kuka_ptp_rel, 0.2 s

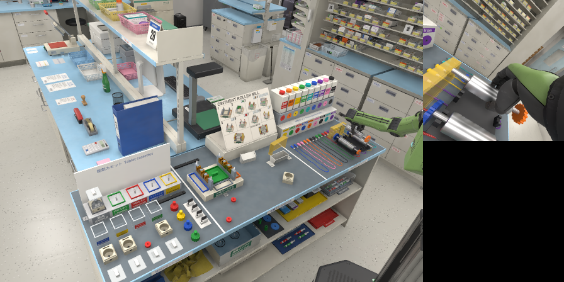R joints 12 48 57 -87 101, 327 -685 112, -11 -16 -98, -48 -86 19, 33, tips 16 24 124, 24 72 125, 6 72 125, -10 43 55. Torso joints 880. Base. Camera 395 1299 1209, 37 -72 -58, -87 -49 5

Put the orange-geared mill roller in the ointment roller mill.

PTP_REL {A1 -0.79, A2 1.00, A3 4.28, A4 0.06, A5 -2.95}
GRIP(18.5)
